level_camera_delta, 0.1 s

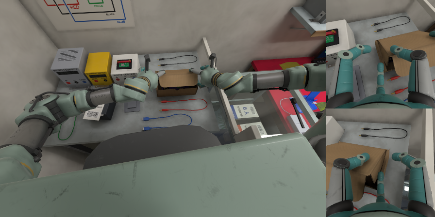R 174 539 485, -35 58 74, 86 52 0, 59, tips 0 -38 147, 33 19 146, -32 18 146. L -45 508 446, 20 58 79, 89 -44 9, 51, tips 0 34 146, 29 -16 146, -30 -17 145. Base. Head -10 62. Camera 649, 0 89 46, 100 0 0

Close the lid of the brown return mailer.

R500505500501500500506t500502499i500500500m490505501 L500482475499499502501t500500501i498501501m501501501 B500500500
